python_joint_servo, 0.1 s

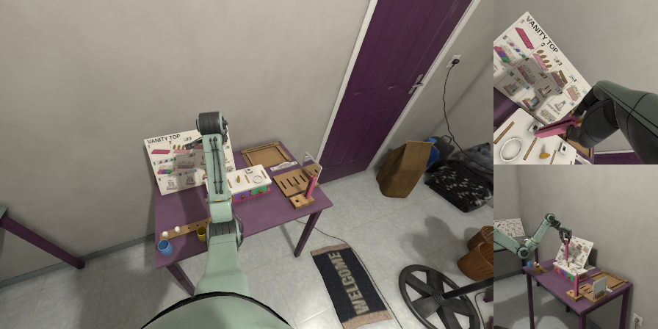R joints 14 42 102 -6 -101 -16, 731 -181 289, 4 -26 -97, 99 -10 7, 8, tips 20 37 148, 21 73 150, 9 54 76, -13 52 68. Torso joints 580. Base. Head -23 43. Camera 106 -33 805, 67 -29 -69, -40 -92 0
arm.servo_j([0.244, 0.728, 1.775, -0.107, -1.756, -0.282])
arm.gripper.move(0.008)
arm.move_thumb(0.020, 0.037, 0.148)
arm.move_index(0.021, 0.073, 0.150)
arm.move_middle(0.009, 0.054, 0.076)
arm.move_ring(-0.013, 0.052, 0.068)
torso.move(0.580)
base.move(0.000, 0.000, 0.000)
head.move(-0.409, 0.759)

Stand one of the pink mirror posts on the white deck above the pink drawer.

arm.servo_j([0.222, 0.750, 1.727, -0.119, -1.721, -0.265])
arm.gripper.move(0.000)
arm.move_thumb(0.021, 0.047, 0.146)
arm.move_index(0.022, 0.064, 0.147)
arm.move_middle(0.009, 0.055, 0.076)
arm.move_ring(-0.013, 0.051, 0.068)
head.move(-0.409, 0.761)
